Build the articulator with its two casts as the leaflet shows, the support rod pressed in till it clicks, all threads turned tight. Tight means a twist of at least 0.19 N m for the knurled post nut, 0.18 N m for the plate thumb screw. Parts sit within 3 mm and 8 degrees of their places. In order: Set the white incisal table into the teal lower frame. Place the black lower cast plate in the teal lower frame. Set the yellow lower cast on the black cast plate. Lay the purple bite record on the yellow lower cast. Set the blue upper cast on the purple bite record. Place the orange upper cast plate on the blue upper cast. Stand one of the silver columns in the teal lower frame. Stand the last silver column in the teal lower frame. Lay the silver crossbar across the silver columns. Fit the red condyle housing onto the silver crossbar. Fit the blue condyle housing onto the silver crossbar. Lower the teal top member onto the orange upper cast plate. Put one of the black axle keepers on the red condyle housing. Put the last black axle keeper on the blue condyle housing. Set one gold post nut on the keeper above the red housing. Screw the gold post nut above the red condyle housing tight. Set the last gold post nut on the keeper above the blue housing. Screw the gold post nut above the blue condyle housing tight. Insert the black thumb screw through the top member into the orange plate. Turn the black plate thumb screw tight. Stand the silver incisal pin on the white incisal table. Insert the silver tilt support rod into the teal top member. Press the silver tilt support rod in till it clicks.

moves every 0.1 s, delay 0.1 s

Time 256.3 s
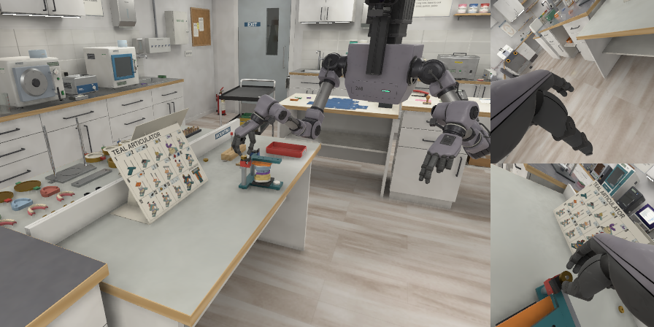C521 R497616582498600500413499450023t515528624i522566625m505566625r489540566l473537560e571606643 L653605501500600500576500565096t515510624i526397625m505396625r489460566l473463559e728599559

R500499500499445499500
R500500501499445499500
R500500502500445499500
R499500501500445498500
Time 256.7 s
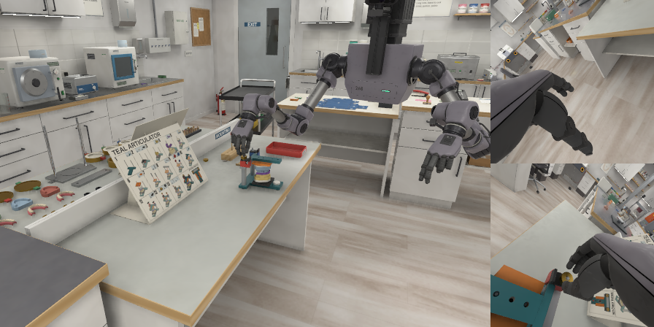C521 R497616582498600499474499403023t515528624i522566625m505566625r489540566l473537560e556600654 L653605501500600500576500565096t515510624i526397625m505396625r489460566l473463559e728599559

R498499501500445498500
R498500501500446498500
R499502501500450499500
R500503500500456499500
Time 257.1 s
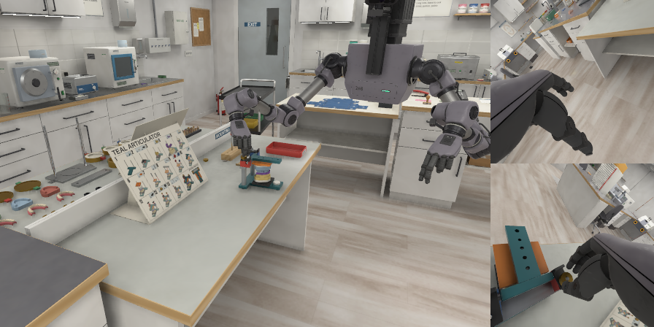C521 R497616583501600499549499413023t515528624i522566625m505566625r489540566l473537560e545585645 L653605501500600500576500565096t515510624i526397625m505396625r489460566l473463559e728599559

R501502500500472500500
hold
R500501501500498500500
hold
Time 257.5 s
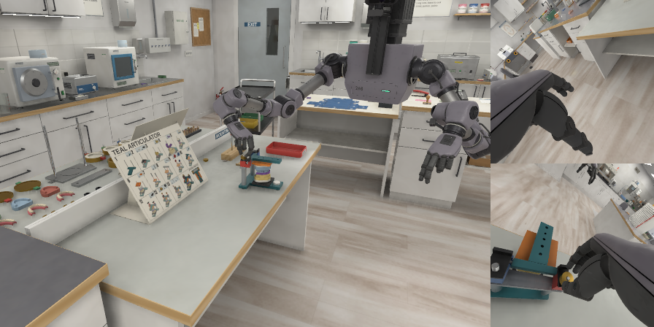C521 R497617583501600499575498434023t515528624i522566625m505566625r489540566l473537560e543578638 L653605501500600500576500565096t515510624i526397625m505396625r489460566l473463559e728599559

hold
R500502500500501500500t500501500i500498500m500498500
R500504500500504500500t500504500i500495500m500495500
R500504500500518500500m500495500
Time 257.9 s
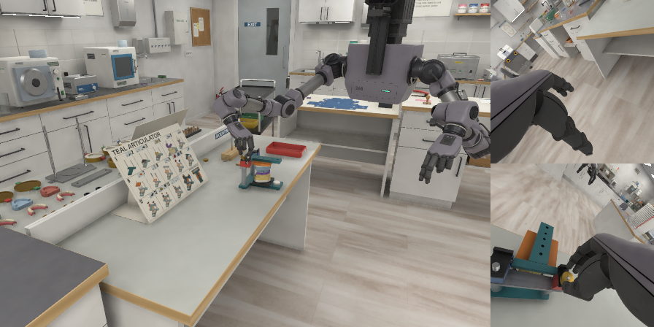C521 R497617583501600499575498434022t515528624i522565625m505565625r489540566l473537560e543578639 L653605501500600500576500565096t515510624i526397625m505396625r489460566l473463559e728599559

R500502499500535500500t500501500i500499500m500500499
R502502500500546500500t501504499i500499499m500500499r500500499l500500499
R502502500500553500500t501506499m500499499r500500497l500500498
R502501499499555500500i500497499m500497499l500500497
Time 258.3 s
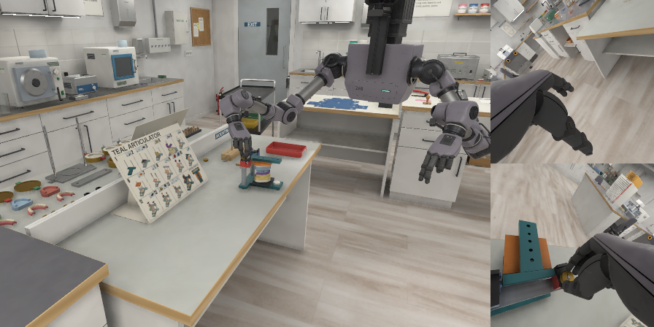C521 R497618583500600499532499405018t515530624i522562625m505563625r489540566l473538559e549594652 L653605501500600500576500565096t515510624i526397625m505396625r489460566l473463559e728599559

R501501499499555500500m500496499r500500497
R501501499499555500500t501505499r500501498l500500498
R501501499499556500500t501506499r500501498l500501498
R501501499500555500500
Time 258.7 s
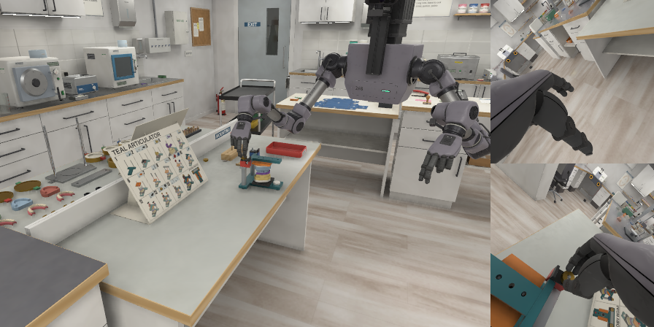C521 R497617582499600498447498415014t514532624i522560624m505563625r489541562l473538556e563605651 L653605501500600500576500565096t515510624i526397625m505396625r489460566l473463559e728599559

R501502500500556500500t502506498i500498500m500496499r500500499
R500502500501556500500t502506498r500500498l500501499
R500502500501556500500t502507498i500497499m500494498l500501498
R501502500501555500500t501506498r500501498
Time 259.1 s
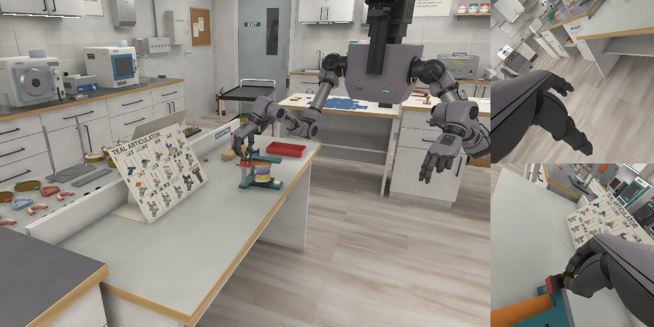C521 R496617582499600499405499470010t515536623i522559624m505562625r488541560l473539555e576605636 L653605501500600500576500565096t515510624i526397625m505396625r489460566l473463559e728599559

R501503500501555500500t501507498i500498499m500494498r500501498l500500498
R501503500501556500500t502508497i500497499r500501498l500500498
R501502500501555500500i500496499r500501498l500501498
R501502500501551500500r500501498
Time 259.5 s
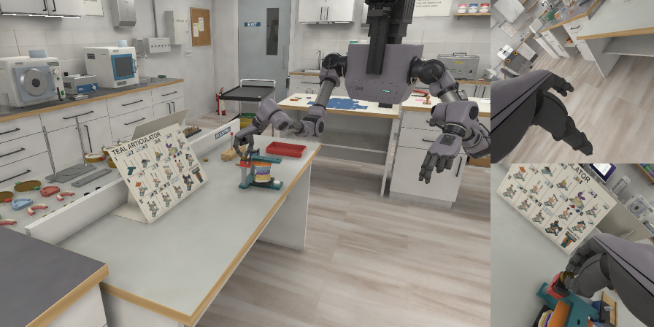C521 R496617582499600500416499554009t514536623i522559624m505562625r488542557l472539552e574594623 L653605501500600500576500565096t515510624i526397625m505396625r489460566l473463559e728599559

R501502500501544500500
R501502501501527500500
R502502501501511499500
hold
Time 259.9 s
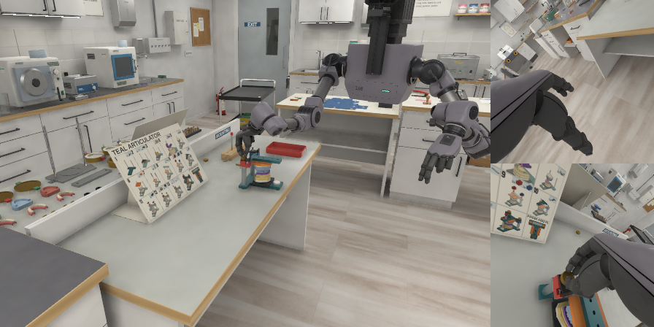C521 R496617582498600501445498584010t513536623i522559624m505562625r488543556l472540551e568583616 L653605501500600500576501565096t515510624i526397625m505396625r489460566l473463559e728599559

hold
R502498500t503508498
R502494500500497499500t503504499i500500499m500497498r500499502l500499501
R501494500499483500500t501495501i501506501m500503500r500499505l500499504
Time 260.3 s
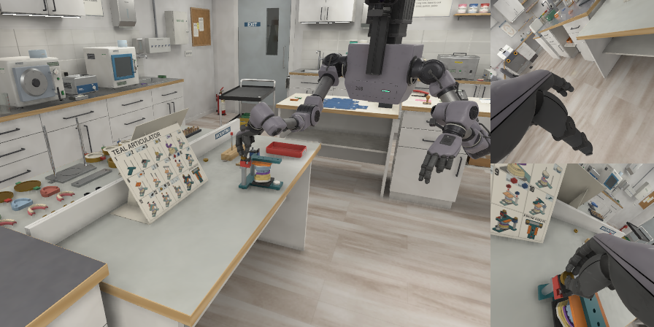C521 R496616582499600502444498583004t515540622i521558624m505560624r488543556l472540551e568583616 L653605501500600500576500565096t515510624i526397625m505396625r489460566l473463559e728599559

R501497499499467500500t500485503i501512502m500510501r500496508l501497506
R502501501500455500500t499485503r500498507l501498506
R501500500500449500500t500491501r500499505l500499505
R500500501500448501500i500502500
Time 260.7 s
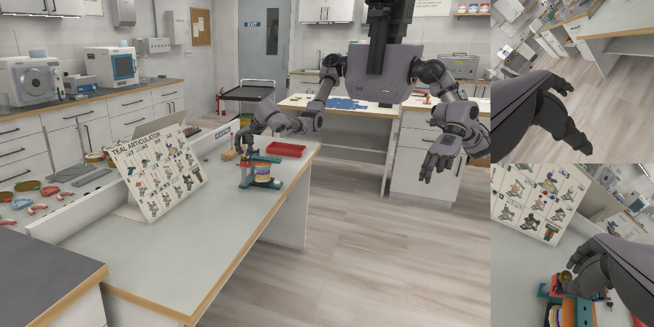C521 R497616582499600500412499547028t515526625i522569626m505569625r489540564l473537557e575597625 L653605501500600500576500565096t515510624i526397625m505396625r489460566l473463559e728599559

R500500501500447501500
R501500501500447500500
R500499500500448500500
R500499500500446500500
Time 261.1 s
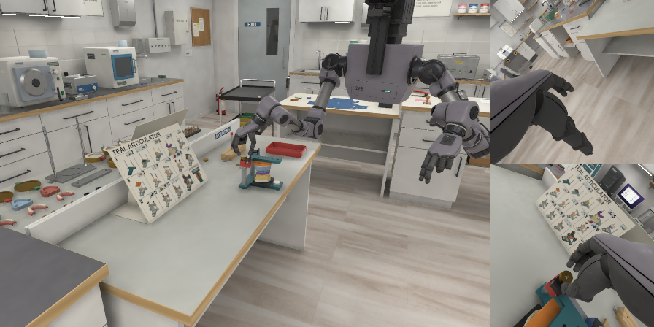C521 R497616582499600500404499473030t515524624i523570626m505570625r489540566l473538560e575605638 L653605501500600500576500565096t515510624i526397625m505396625r489460566l473463559e728599559

R500500501500446500500
R500500501500447499500
R500500501499449499500
R500500501499451499500
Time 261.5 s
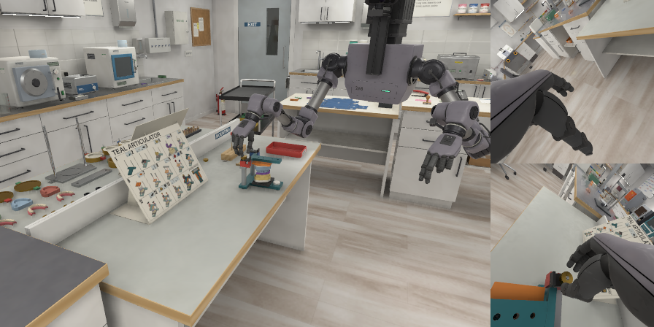C521 R497616582499600500450499414030t515524624i523570626m505570625r489540566l473538560e561604652 L653605501500600500576500565096t515510624i526397625m505396625r489460566l473463559e728599559

R500501501500458499500
R499504500500474499500
R499508500
R500511501
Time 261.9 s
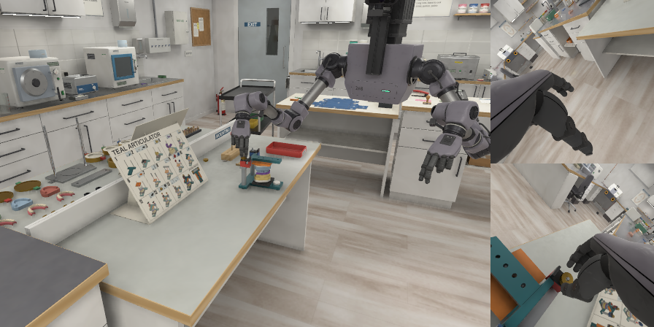C521 R497617582499600499496499400030t515524624i523570626m505570625r489540566l473538560e554599654 L653605501500600500576500565096t515510624i526397625m505396625r489460566l473463559e728599559

R500508501
R500504500
R500502500
hold
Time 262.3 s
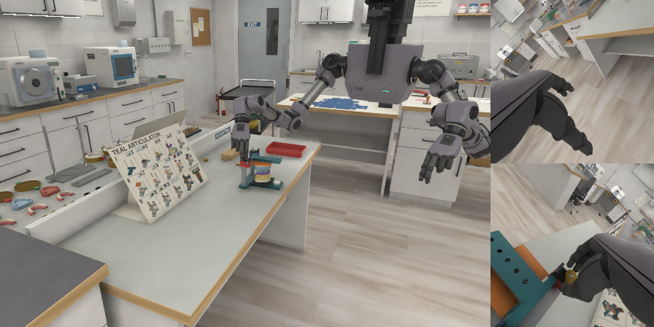C521 R497619582500600499496499400030t515524624i523570626m505570625r489540566l473538560e554599655 L653605501500600500576500565096t515510624i526397625m505396625r489460566l473463559e728599559

hold
Rt500502500i500497500m500498500
Rt500505500i499494500m500495500
Rm500492500
R500500500500501500500t500505500i499494500m500495500
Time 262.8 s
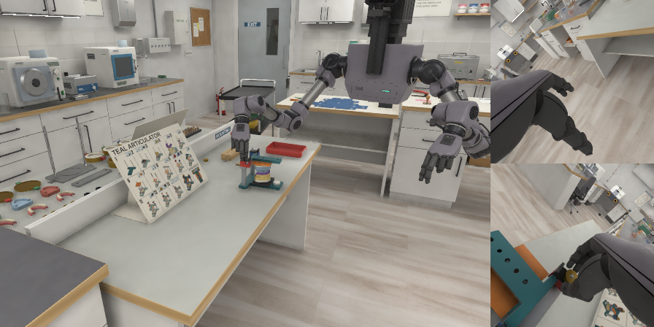C521 R497620582500600499496499400022t515528624i522565626m505565625r489540566l473538560e554599655 L653605501500600500576500565096t515510624i526397625m505396625r489460566l473463559e728599559

Rt500501500i499494500m500495500
R500500500500504500500t501513496i499493498m500494497r500500499l500500499
R500500500500518500500t503527490i499488495m500487494r500500497l500500497
R500500500500535500500t503533486i499485493m500485492
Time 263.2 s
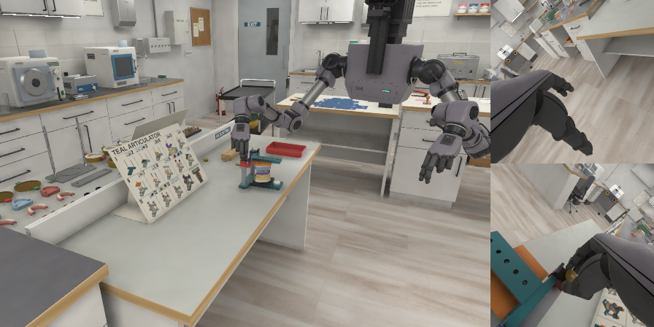C521 R497620582500600499490499400018t515529624i522561626m505564626r489540565l473538559e556601655 L653605501500600500576500565096t515510624i526397625m505396625r489460566l473463559e728599559

R500500500500546500500t503525491i499489496m500487494r500500497
R499499500500551500500t506528489i499488496m500484493r500500497l500500498
R498499500500550501500t508531486i499487494m500482491l500500498
R498499501500544501500t510535484i499485494m500479490r500500497l500500498
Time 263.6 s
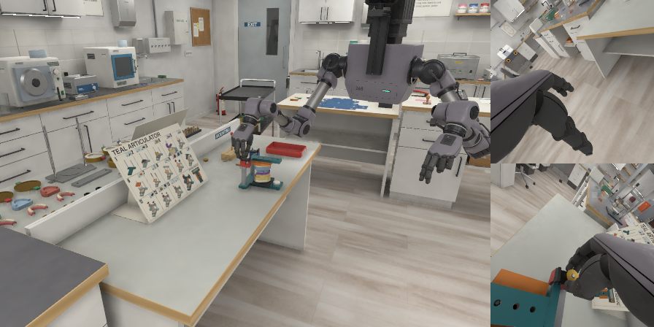C521 R497620582500600498426498433016t510531623i522560625m505566626r489540561l473538556e570607647 L653605501500600500576500565096t515510624i526397625m505396625r489460566l473463559e728599559

R499499502501528501500r500501497l500500498
R499499502t513534484m500478489l500501498
R499499502501503500500m500477489r500501498l500501498
hold
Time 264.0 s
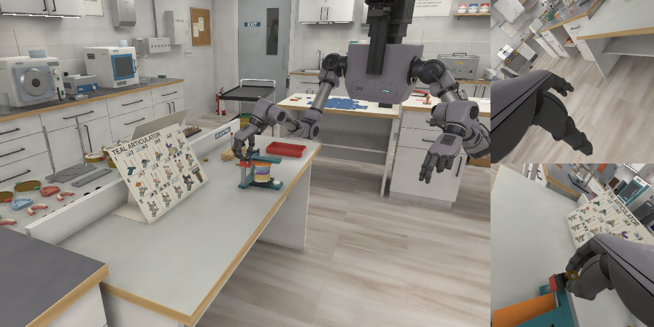C521 R497620582499600499412498453016t509532623i522559624m505566626r488541558l473538553e574607642 L653605501500600500576500565096t515510624i526397625m505396625r489460566l473463559e728599559

Rt515534484r500501498l500501498
Rt512527489i499489496m500482492r500501499
R500495502t504509498i500496499m500494498r500500501l500500501
R500491502t499500500i500501500m500501500r500499501
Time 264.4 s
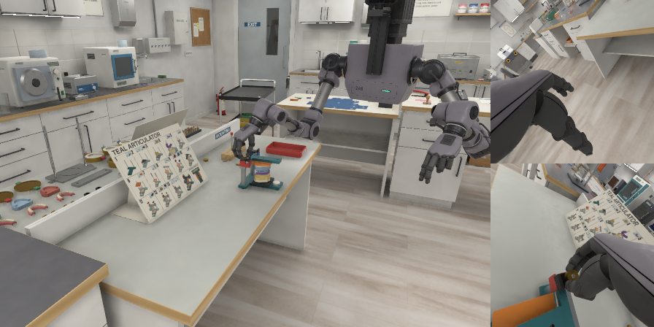C521 R497620582499600499412498453017t510531623i522560625m505566626r488542556l472539551e574607642 L653605501500600500576500565096t515510624i526397625m505396625r489460566l473463559e728599559

R499488501t499499500
R498488500500497500500
R500494501500482500500t501497500i500501500m500501500r500500501
R500499501500465500500t503494501i501506501m500504500r500499504l500499503
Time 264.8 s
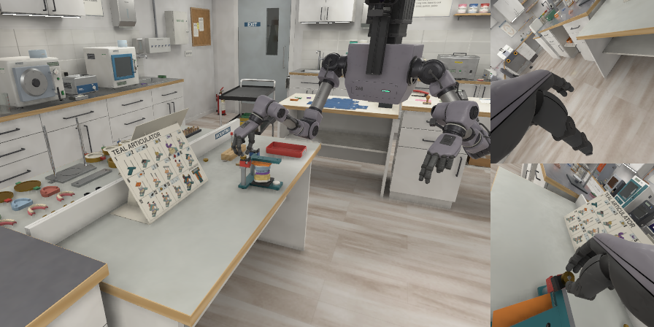C521 R497616582499600499414498450018t509531623i522561625m505568626r488541557l473539553e572606643 L653605501500600500576500565096t515510624i526397625m505396625r489460566l473463559e728599559

R500500501500453500500t505493501i501508501r500499506l500499504
R500499501500447500500r500499506l500499505
R500499501500449500500t503498500i500504500m500499499r500500505
R500500501499454500500r500500503l500500502
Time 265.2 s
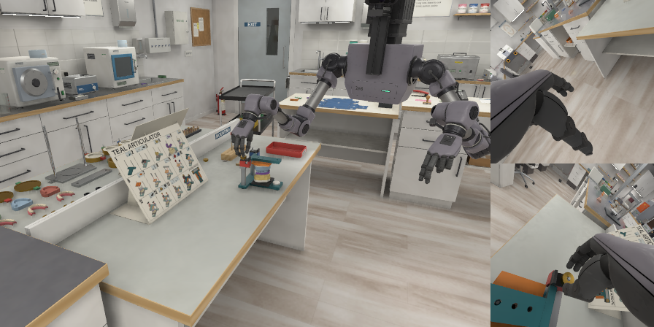C521 R497616582499600499463499407031t513524624i522568626m505571626r489540564l473538558e558602653 L653605501500600500576500565096t515510624i526397625m505396625r489460566l473463559e728599559

R500504500499471499500t501500500l500500501
R500508500
R500510500
R500508500
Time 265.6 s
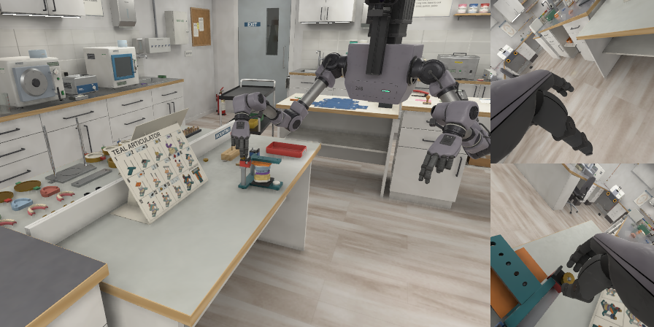C521 R497618582500600499496499400031t515524624i523570625m505570625r489540566l473538559e554599655 L653605501500600500576500565096t515510624i526397625m505396625r489460566l473463559e728599559

R500504500
hold
hold
R498500501t500501500i500498500m500499500
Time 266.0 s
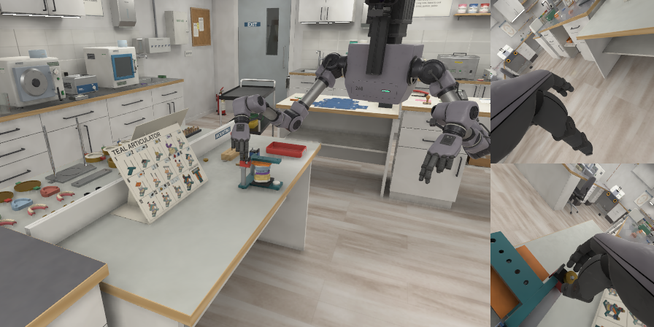C521 R497619582500600498496498400031t515524624i523570625m505570625r489540566l473538559e554599655 L653605501500600500576500565096t515510624i526397625m505396625r489460566l473463559e728599559

R497500501t500505500i499495500m500496500
R498500500t500508500m500492500
R500500499500501500500t500509500i500495500m500491500
Rt500499500i499495500m500496500
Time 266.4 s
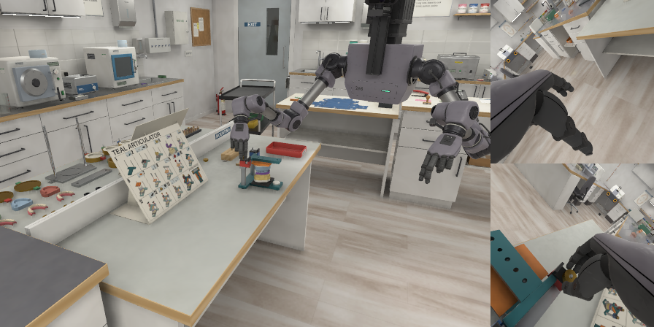C521 R496619583500600499495499400021t514528625i522565625m505564625r489540566l473538559e554599655 L653605501500600500576500565096t515510624i526397625m505396625r489460566l473463559e728599559

R500500500500503500500t501501500i500497500m500499500
R500501500500514500500t502516495i500494498m500494497r500500499l500500499
R500501500500527500500t504531488i499488495m500487494r500500497l500500497
R501500499500535500500t505537484i499484493m500484492
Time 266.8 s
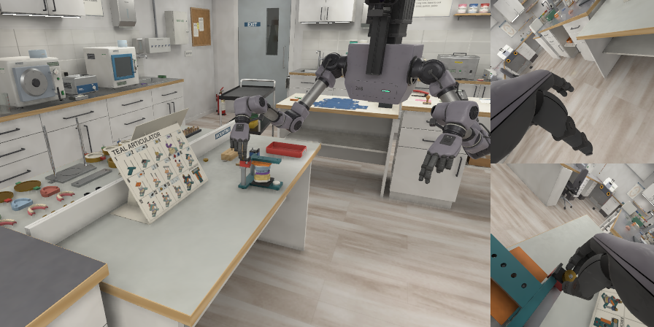C521 R496620583500600499469499405018t512530624i522562625m505563625r489540564l473538557e557602655 L653605501500600500576500565096t515510624i526397625m505396625r489460566l473463559e728599559

R500500499500539501500t507538483i499482493m500482492r500500497
R500499498500538501500t510537483m500482491r500500497l500500498
R499499499500534501500t513537483i499484494l500500498
R499499500500522501500t516537483r500500497l500500498
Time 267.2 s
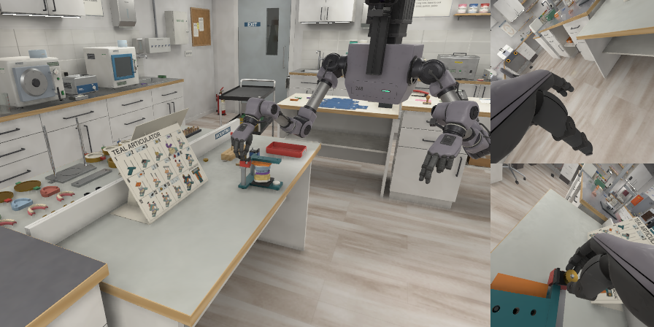C521 R497620582499600498428498431016t507530623i522559624m505564625r489540561l473538555e568607648 L653605501500600500576500565096t515510624i526397625m505396625r489460566l473463559e728599559

Rt518537483i499487495r500501497l500501498
Rt512535483i499489495l500501498
hold
Rt507527489i499491496m500484493r500500499l500500499
R498495501t502509498i500497499m500494498l500500501
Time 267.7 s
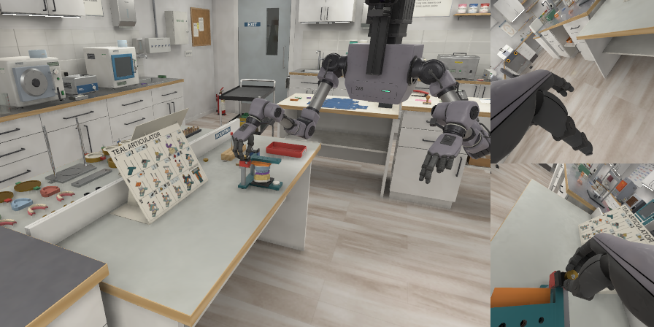C521 R497620582499600498426498433016t513531623i522559624m505565625r488541558l473539553e570607647 L653605501500600500576500565096t515510624i526397625m505396625r489460566l473463559e728599559

R498491501t500499500i500500501m500499500r500500501
R498488501500500500500i500500501m500500499r500500501
R498487501500501500500t500499499i500500499m500500499
R499494501500508500500t500497500i500502499m500502500r500500501
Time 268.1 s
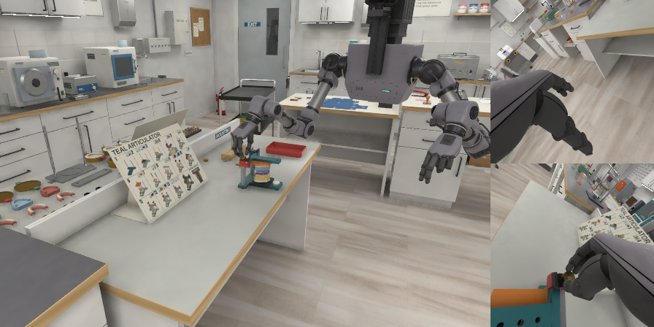C521 R496615583498600499424498435018t513530623i522560624m505565625r488541558l473539554e569606646 L653605501500600500576500565096t515510624i526397625m505396625r489460566l473463559e728599559

R500500500500515500500t501494500i501507500m500505500r500499504l500499503
R501505499500512500500t501494501i501509501m500505500r500499505l500499504
R500509500t501496501m500503500r500499505l500499504
R500510501r500500504l500500503
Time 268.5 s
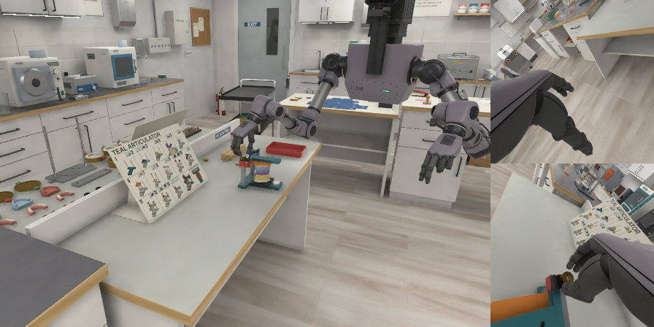C521 R496617582498600499416498445030t514524624i522568625m505570625r489540563l473538557e572606644 L653605501500600500576500565096t515510624i526397625m505396625r489460566l473463559e728599559

R500508500
R500504499
Rt501500500l500500501
hold
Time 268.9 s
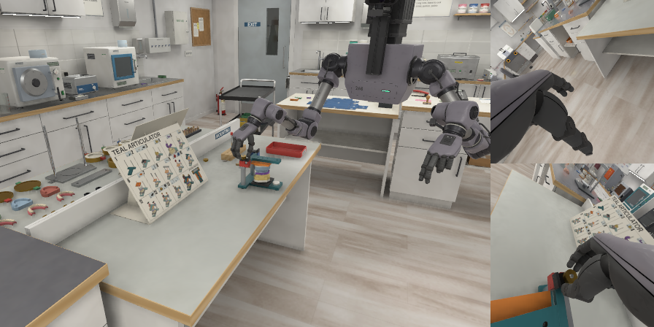C521 R496619583498600499416498445031t514524624i522569625m505570625r489540566l473538560e572607644 L653605501500600500576500565096t515510624i526397625m505396625r489460566l473463559e728599559

hold
R500500500t501504500i500498500m500497500
Rt501507500i499495500m500493500
R500500500500501500500t501510500i499491500m500490500
Rt500504499i500499500m500498499
R500500500500501499500t501514496i500496499m500494497r500500498l500500498
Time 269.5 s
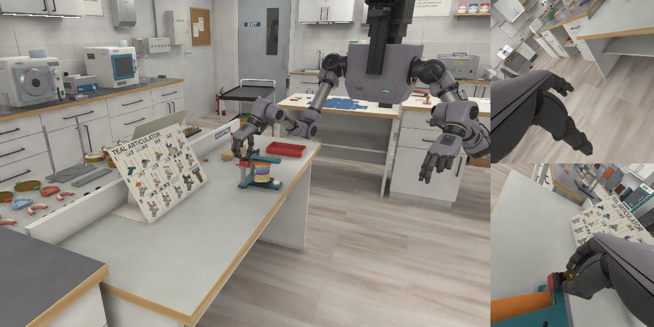C521 R496619583498600499416498446022t515528625i522565625m505566626r489540566l473538560e572607644 L653605501500600500576500565096t515510624i526397625m505396625r489460566l473463559e728599559

R500500500500498499500t503525490i499492496m500490494r500500497
R500500500500483500500t503522492i499491497l500500497
R500500500500465501500t503522492i499491497m500489495r500500497
R499499500500452500500t503525490i499490497m500487495r500500497l500500498
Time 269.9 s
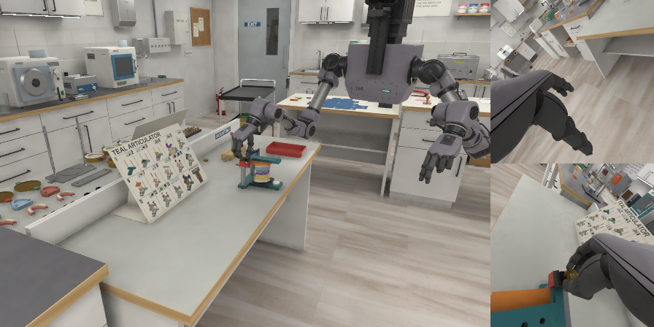C521 R496620583499600499431498428017t517532623i522563624m505565624r489540562l473538557e568607649 L653605501500600500576500565096t515510624i526397625m505396625r489460566l473463559e728599559

R499499500500446500500t501528488i499489496m500485494l500500498
R499499501500448500500t500530486i499488495m500485493r500500497l500500498
R499498501499455500500t497531485i499487495m500485493l500500498
R499498500499472499500r500501497l500501498
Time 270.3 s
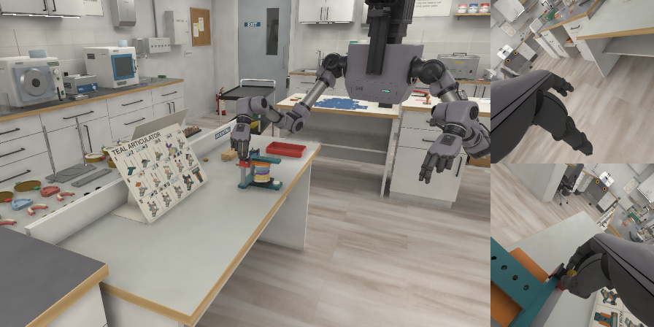C521 R497620583500600499497499400009t521536622i521558622m505563624r489540559l473538554e554599655 L653605501500600500576500565096t515510624i526397625m505396625r489460566l473463559e728599559

R496497500499489500500t495527487i500493498m500484493l500501498
hold
Rt494526488r500501499l500501498
R496497499t494520491i500494498m500487494
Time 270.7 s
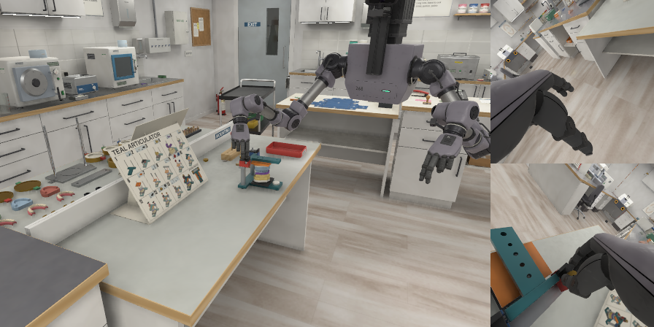C521 R497620583501600498506498400008t521537622i521558623m505563624r488542557l472539552e552598655 L654605501500600500576500565096t515510624i526397625m505396625r489460566l473463559e728599559

R496494499t498507497i500498499m500496498l500500501
R496490499t500499500i500501500m500501500r500499501
R496486499
R496486500500503500500i500501500
R499494500500516500500t499500500m500501500
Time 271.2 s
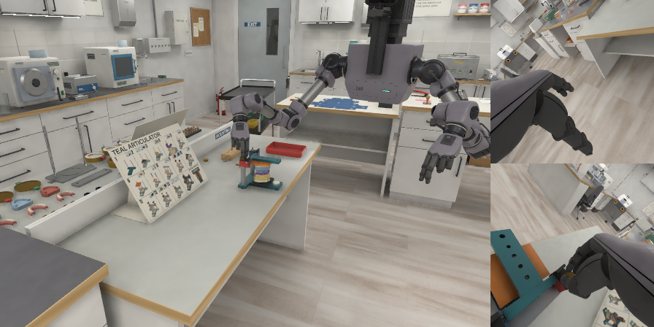C521 R496616583500600498505498400010t522536622i522559623m505564624r488541557l473539553e551596654 L653605501500600500576501565096t515510624i526397625m505396625r489460566l473463559e728599559

R500499500500532500500t497494501i500505501m500503500r500499504l500499503
R501501499500544500500t495492502i501506502m500503501r500499506l500499504
R500500499500549500500i501506502m500502501l500499505
R500500499500550500500t496495501r500500505
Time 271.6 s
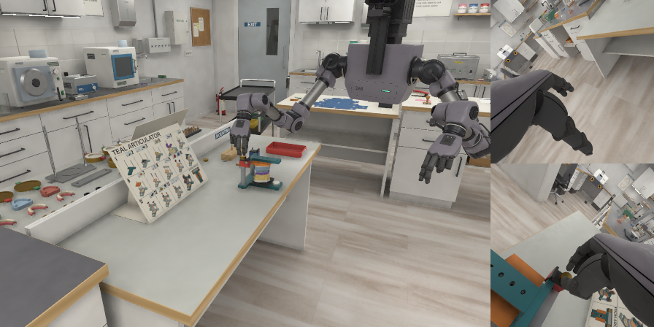C521 R496615583500600498459498409020t518530623i522564624m505567624r489540562l473538556e561604652 L653605501500600500576500565096t515510624i526397625m505396625r489460566l473463559e728599559

R500500499500551500500i500502501l500500502
R500500499501552500500l500500501
R500501499501550501500i500501500
R499500499501550501500
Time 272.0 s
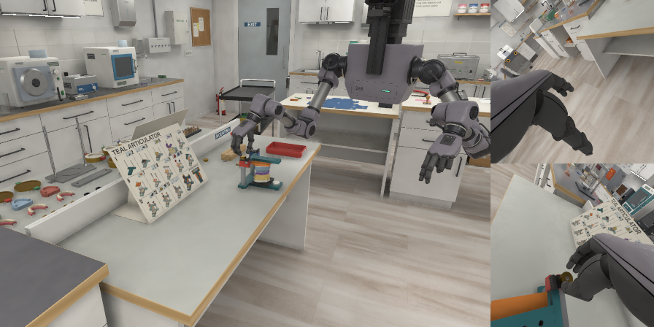C521 R496616583499600498405499468025t515527624i522567625m505567625r489540566l473538559e574605638 L653605501500600500576500565096t515510624i526397625m505396625r489460566l473463559e728599559

R500500500501550500500
R500501499501548500500
R500503499501541501500
R500503500501525501500
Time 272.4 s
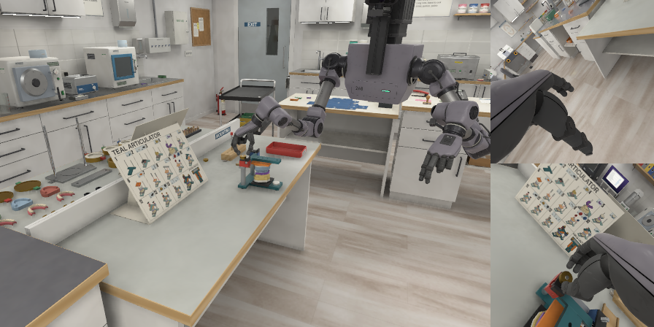C521 R496616583498600500406499534025t515527624i522567625m505567625r489540566l473538559e575598626 L653605501500600500576500565096t515510624i526397625m505396625r489460566l473463559e728599559

R500501500501509500500
hold
hold
R500503500t500501500i500499500m500499500
